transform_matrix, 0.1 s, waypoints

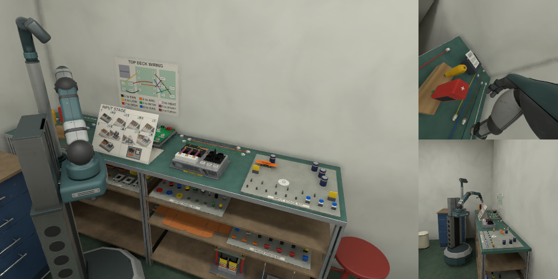R 10 737 275, 32 19 -93, -51 86 0, 73, tips 15 3 124, 24 91 125, 7 91 125. Base. Camera 139 -1171 867, 38 81 -45, 91 -41 4
matrix: -0.798 -0.510 0.321 0.010 -0.472 0.860 0.192 0.737 -0.374 0.001 -0.928 0.275; gripper: 0.073; thumb: 0.015 0.003 0.124; index: 0.024 0.091 0.125; middle: 0.007 0.091 0.125
base: 0.000 0.000 0.000

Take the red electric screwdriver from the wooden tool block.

matrix: -0.799 -0.510 0.320 0.010 -0.471 0.860 0.196 0.737 -0.375 0.006 -0.927 0.275
base: 0.000 0.000 0.061
